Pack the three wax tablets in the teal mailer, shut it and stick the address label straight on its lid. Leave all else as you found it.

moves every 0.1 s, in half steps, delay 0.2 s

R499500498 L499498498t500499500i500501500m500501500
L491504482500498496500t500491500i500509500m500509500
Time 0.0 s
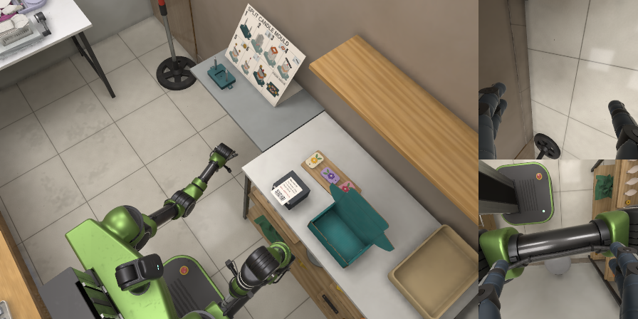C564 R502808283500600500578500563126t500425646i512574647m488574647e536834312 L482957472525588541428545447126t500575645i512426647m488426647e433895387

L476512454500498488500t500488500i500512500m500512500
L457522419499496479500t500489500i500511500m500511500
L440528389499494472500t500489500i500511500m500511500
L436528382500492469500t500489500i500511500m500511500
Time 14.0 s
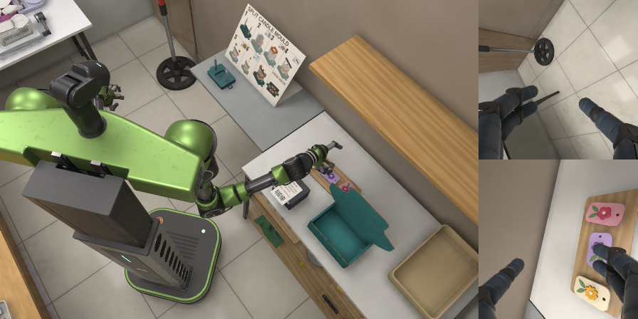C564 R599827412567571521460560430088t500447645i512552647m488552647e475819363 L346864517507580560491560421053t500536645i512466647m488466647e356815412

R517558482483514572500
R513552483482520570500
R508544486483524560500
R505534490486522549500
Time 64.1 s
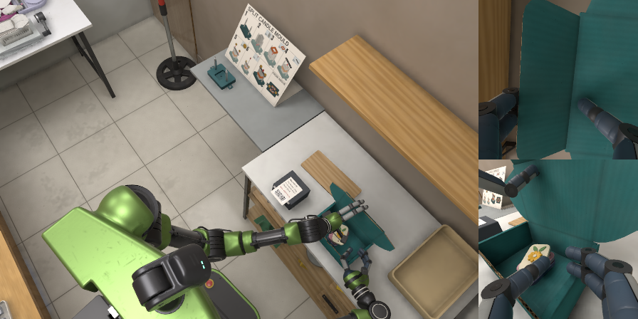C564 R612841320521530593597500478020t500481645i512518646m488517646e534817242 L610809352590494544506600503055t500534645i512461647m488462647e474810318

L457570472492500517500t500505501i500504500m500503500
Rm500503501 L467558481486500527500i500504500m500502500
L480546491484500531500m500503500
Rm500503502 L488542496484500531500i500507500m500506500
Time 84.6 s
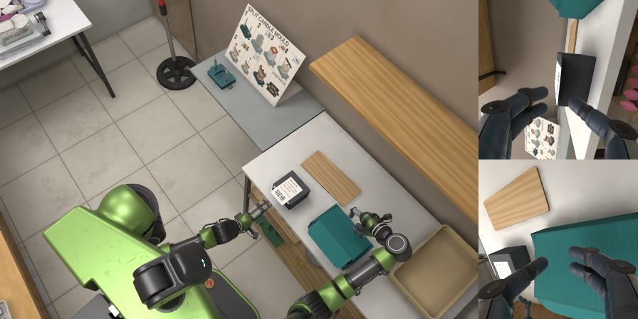C564 R610826346483591536543540419026t500478645i512521647m488521646e557803265 L528845367579507561494600495026t500522646i512479647m488479646e405814303

R497498499500498493500 L511498484488504496500
R496498498502496485500 L525500468475506490500
R494500499503494475500 L541500449457510484500
R494500499503494470500 L553502437446512482500
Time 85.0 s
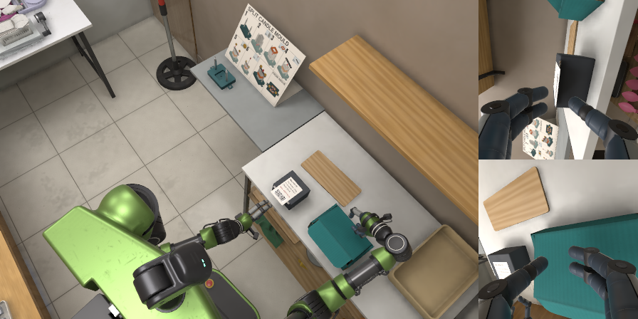C564 R610826346484592536544540420026t500478645i512521647m488521646e557803265 L529846366580509560495600492026t500522646i512479647m488479646e405814303

R493500500502492466500 L559502428440516479500
R492500498502492466500 L561502427438518480500
R492498498503492463500 L562504426437518478500
R491500496503492463500 L561504427437518478500
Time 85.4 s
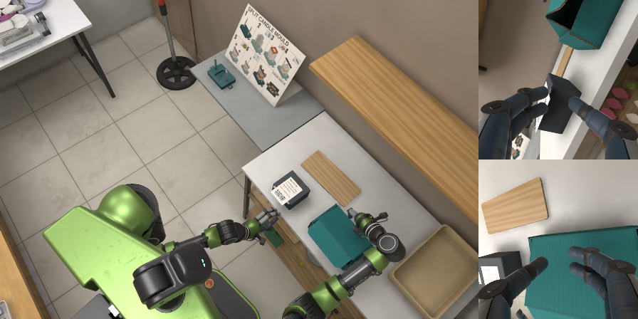C564 R610826346502592538555531423026t500478645i512521647m488521646e551807264 L540846354586517548506590458026t500522646i512479647m488479646e409816305

R491500496503492463500 L562506429437518478500
R492502498502492466500 L560506430439520477500
R492502498502492466500 L563504431439520477500
R493502497502492466500 L561504432437518478500
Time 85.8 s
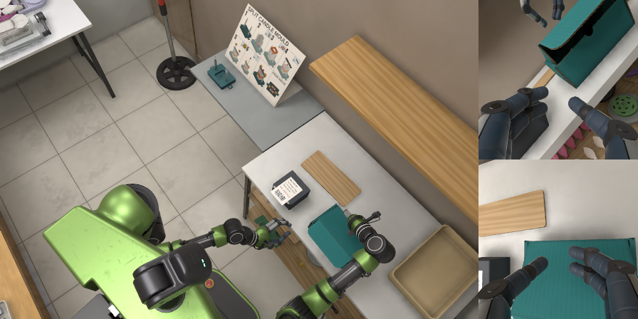C564 R609826345520589540564519426026t500478645i512521647m488521646e545810261 L551847341592520533511567427026t500522646i512479647m488479646e416818308

R491504496503494463500 L563502431437518478500
R490506495502494466500 L563500428435518479500
R483514492501494471500 L570500431436518481500
R481520488502496480500 L577498438438516484500
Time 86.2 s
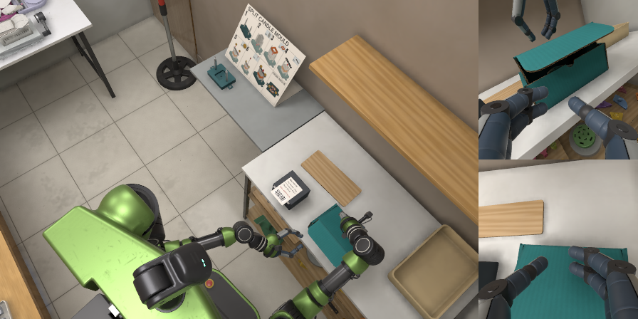C564 R608827345536583543570506429026t500478645i512521647m488521646e538813257 L563848329597516516510534407026t500522646i512479647m488479646e425819311

R485520491 L582496466450512488500
R491510494 L579492491465508493500
L554478507
R497500499499500498500 L529464508
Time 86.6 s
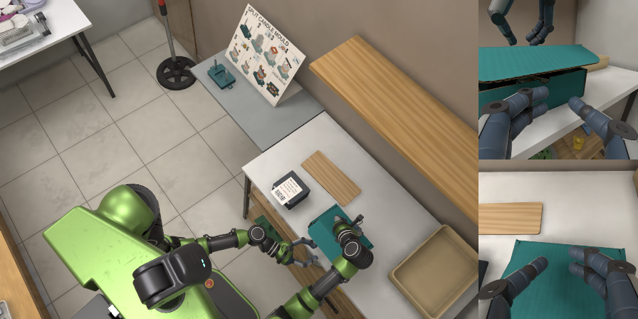C564 R606830343542579545572501430026t500478645i512521647m488521646e533815254 L575848321599511505505505400026t500522646i512479647m488479646e435819314

L509452506
L505446504
L506446506
L509448506
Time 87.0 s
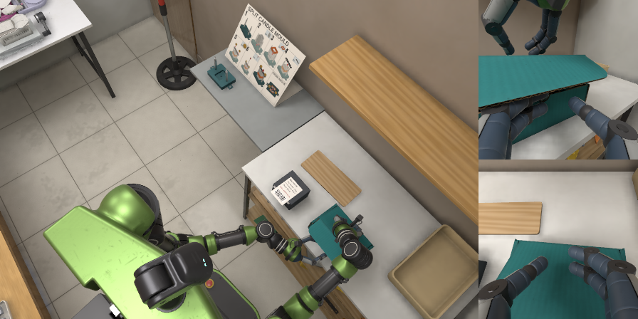C564 R606830343543579544572500430026t500478645i512521647m488521646e533815254 L581841323599510504504500400026t500522646i512479647m488479646e442819316

L510450508
L510454508
L509460506
L505468504
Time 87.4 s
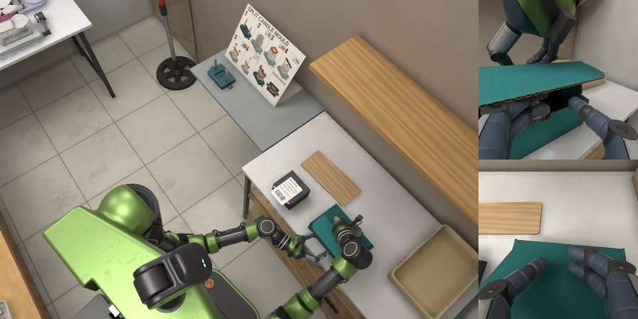C564 R606830343543579544572500430026t500478645i512521647m488521646e533815254 L582833324599511503503500400026t500522646i512479647m488479646e443819316

L503480501
L500488500
hold
hold
